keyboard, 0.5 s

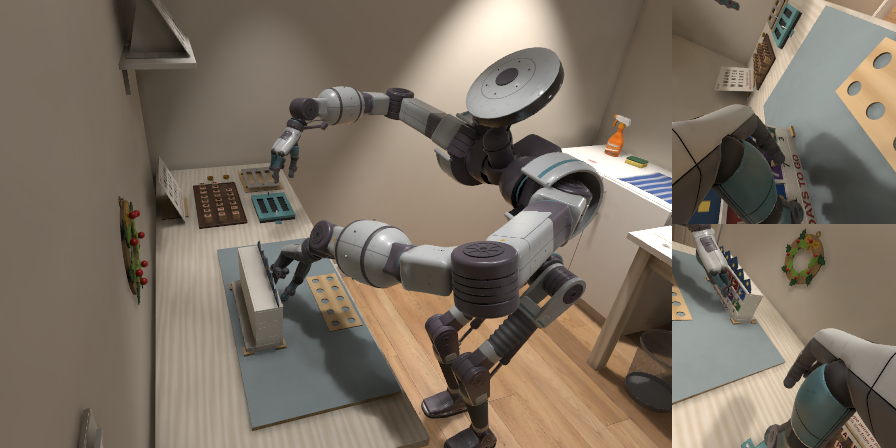R -153 702 1530, -4 100 -6, -60 -8 -80, 36, tips 22 19 153, 21 97 155, 9 55 93. L -117 828 1047, -44 87 -24, 47 0 -88, 36, tips 21 -19 154, 22 -96 155, 9 -55 93. Base. Camera 909, 3 51 86, 100 -5 0

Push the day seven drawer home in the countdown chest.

R> x1 L> d22 r6 s22 i2 q4 l2 index -1 -1 0
